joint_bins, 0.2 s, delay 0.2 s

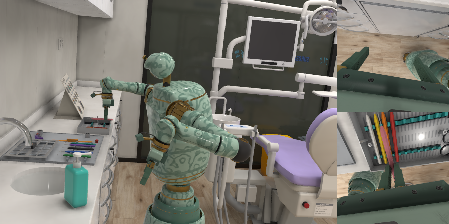R joints 114 105 -93 122 134 -121 66, 329 -493 89, -1 0 -100, -13 -99 0, 9. L joints -54 56 79 139 121 -103 28, 304 445 82, 32 -12 -94, -34 -94 0, 110. Torso joints 231. Base. Camera 652 1733 600, -30 -93 -19, -95 29 9

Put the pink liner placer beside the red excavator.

128 127 128 128 128 128 128 0 128 129 127 127 128 128 128 255 128 146 124 122
